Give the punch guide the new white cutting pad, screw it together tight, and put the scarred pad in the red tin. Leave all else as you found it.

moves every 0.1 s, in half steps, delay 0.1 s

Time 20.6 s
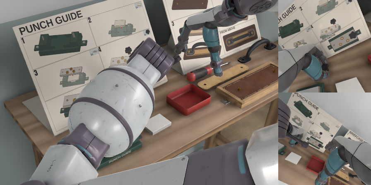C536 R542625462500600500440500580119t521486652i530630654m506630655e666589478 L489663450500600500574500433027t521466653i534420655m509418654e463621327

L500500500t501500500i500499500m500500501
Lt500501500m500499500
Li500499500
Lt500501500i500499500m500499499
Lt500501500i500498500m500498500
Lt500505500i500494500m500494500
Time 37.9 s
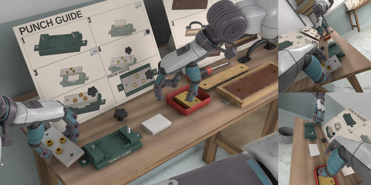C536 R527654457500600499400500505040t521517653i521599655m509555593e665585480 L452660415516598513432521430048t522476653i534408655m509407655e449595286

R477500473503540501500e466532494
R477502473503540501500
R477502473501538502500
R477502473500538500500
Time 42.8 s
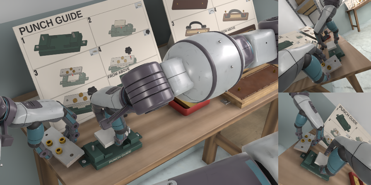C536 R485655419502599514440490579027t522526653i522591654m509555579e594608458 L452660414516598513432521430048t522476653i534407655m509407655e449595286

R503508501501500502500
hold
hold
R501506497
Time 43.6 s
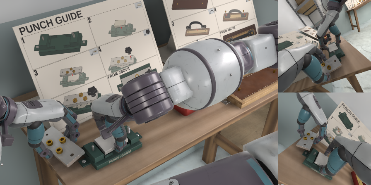C536 R485659418502599514440490579027t522526653i522591654m509555579e594610457 L452660415516598513432521430048t522476653i534407655m509407655e449595286

R500508496496500500500
R501510502489500501500
R500508504483500501500
R499508507482500500500
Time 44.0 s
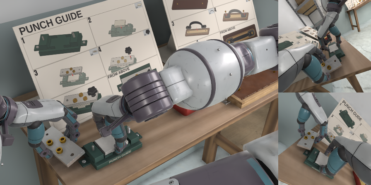C536 R485660418502600509440494580026t521527653i522592655m509555579e595612457 L452660415516598513432521430048t522476653i534407655m509407655e449595286

R501508506485500501500
R500504504489500501500
Re505496506
R500502500
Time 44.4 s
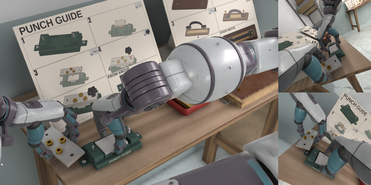C536 R485661419502600499440502580027t521527653i522592654m509555579e599614457 L452660414516598513432521430048t522476653i534407655m509407655e449595286

Lt502469492
Rt501508499i501491499m500501500
Rt500503500i500497500m500501500
Rt500499500i500501500m500499500
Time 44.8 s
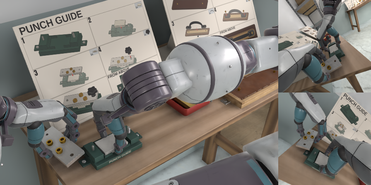C536 R485661419502600499440502580027t521526653i522592654m509556579e599613458 L452660415516598513432521430048t522475653i534407655m509407655e449595286

R500500500m500499500
Ri500501500
Rt500499500i500501500
R500498500t500497500i500503500 L500494500
R500482500t500496500i500505500 L500472500
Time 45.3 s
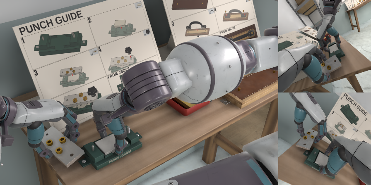C536 R485661419502600499440502580029t521524653i522593655m509555579e599613458 L452660415516598513432521430048t522475653i534407655m509407655e449595286

R503460501i500504500m500500501 L503452501500498500500
R513436509i500501500m500499507 L512456501498490501500
R528422522i500499500m500499510e518462529 L522476501496480502500
R551432538m500500510e546462541 L529490502494470501500
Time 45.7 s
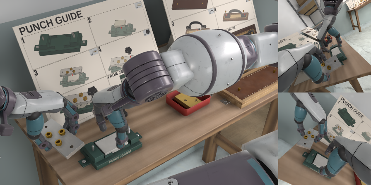C536 R486654420502600499440502580035t521521653i522597655m509554581e599611460 L452653415516598513434520428048t522475653i534407655m509407655e448592284

R569452554500500500500t500499500m500501507e571472544 L530494503494464501500
R581468559500500500500e589482544 L531498505496462502500
R582468561m500500502e592480541 L531498505496462502500
R582470561500500500500m500500501e595478537 L530498503495460503500
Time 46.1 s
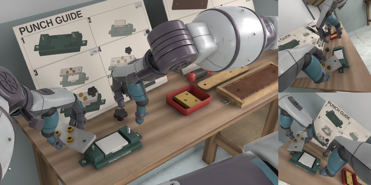C536 R499642430501600500440501580035t521520653i522596655m509554591e612604468 L458652416512599512453516413048t522475653i534407655m509407655e448588278

R582470561m500500501e597476532 L529498502495460503500
R582470561e599474527 L530496503496462502500
R582468561e599472522 L533498504496462500500
R580470562500500500500e603470518 L533498504494462501500
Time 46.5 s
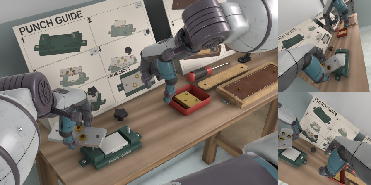C536 R516636442500600500440500580035t521520653i522596655m509554593e633599475 L465652416507599511479512403048t522475653i534407655m509407655e448584274

R579470560e603470513 L531500505495462503500
R578470558e601468508 L529498506495460503500
R574474554e595470504 L530498503495460503500
R555478543e574474503 L531496505495462503500
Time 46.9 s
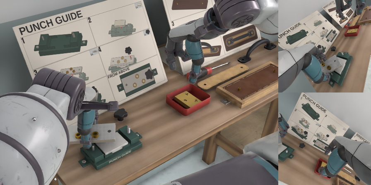C536 R533629455500600500440500580035t521520653i522596655m509554593e654593478 L471652417504600508507508401048t522475653i534407655m509407655e448587276

R538484529500500500500 L529498506495462503500
R518494514 L529498506493460503500
L529500504493460503500
R500500500 L531500505492462502500
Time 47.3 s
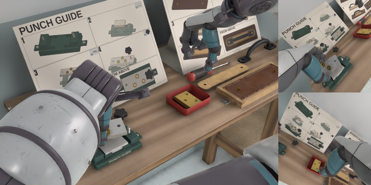C536 R542626462500600500440499580035t521520653i522596655m509554593e666589478 L477651418501600505535504406048t522475653i534407655m509407655e449593281

L529500504492464502500
L527504505495472503500
L524510504495480503500
L514508502
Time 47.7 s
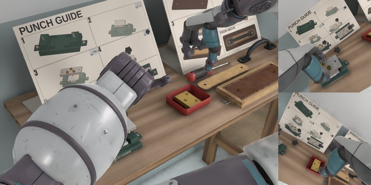C536 R542626462500600500440500580035t521520653i522596655m509554593e666589478 L483652419500600501558501418048t522475653i534407655m509407655e451602291

hold
hold
hold
L501502502499500503500
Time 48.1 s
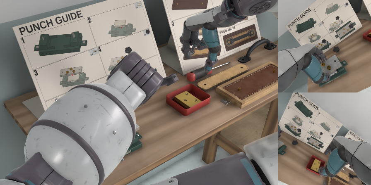C536 R541626462500600500440500580035t521520653i522596655m509554593e666589478 L485653419499600500561500421048t522475653i534407655m509407655e451604294

L502504504
L501508502
L500510500
hold
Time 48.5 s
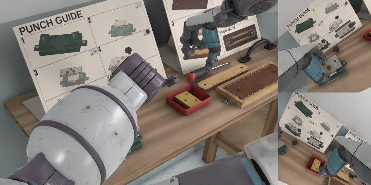C536 R542626462500600500440500580035t521520653i522596655m509554593e666589478 L485654420498600499561500421048t522475653i534407655m509407655e452605295

hold
hold
L500502500498500501500
L500506500e498496505
L500510500
